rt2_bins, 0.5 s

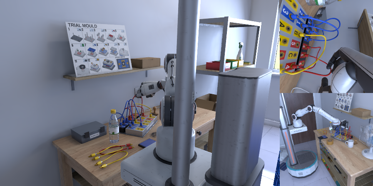R 715 -549 200, 73 -38 -56, 48 88 3, 20, tips 24 37 154, 24 95 156, 9 62 106, -14 57 94, -31 56 84. Base. Camera -335 634 641, 66 -71 -25, -74 -68 0

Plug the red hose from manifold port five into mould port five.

0 142 121 101 128 128 128 218 128 128 128 128 128 128 128 128 128 128 128 128 128 128 128 128 128 128
